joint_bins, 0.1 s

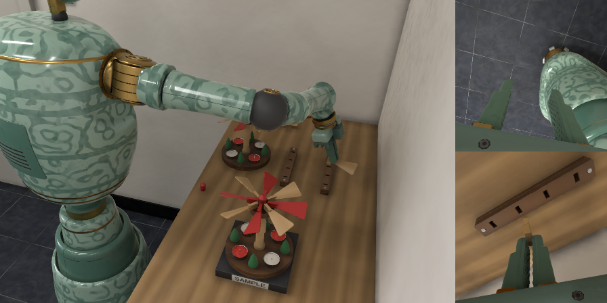R joints 77 75 -88 77 -134 79 -104, 467 -618 894, 12 -31 -94, 99 3 12, 6. L joints 58 -24 122 141 111 114 -145, 125 379 799, 0 0 -100, 33 -95 0, 44. Torso joints 334. Base. Camera -535 -897 1631, 67 45 -59, 55 -83 0

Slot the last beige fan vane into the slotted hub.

133 131 135 131 130 141 152 0 128 128 128 128 128 128 128 101 128 128 128 128
